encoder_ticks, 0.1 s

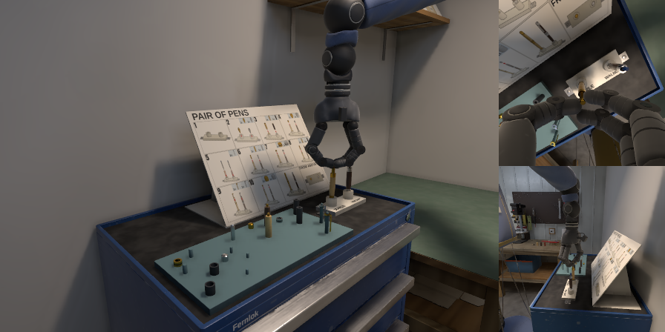R joints 118 53 -125 122 -71 7 -69, 633 -339 118, 0 -1 -100, -72 -70 0, 0, tips 0 -12 158, 15 11 161, -15 3 157. Torso joints 820. Base. Camera 304 400 312, 62 -75 -23, -77 -63 -2
3386,2656,622,3438,1236,2124,1260,0,0,-12,158,15,11,161,-15,3,157,820,0,0,2048

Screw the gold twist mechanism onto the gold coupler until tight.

3374,2657,639,3432,1226,2124,1525,0,0,-4,153,15,1,156,-15,2,156,819,0,0,2048
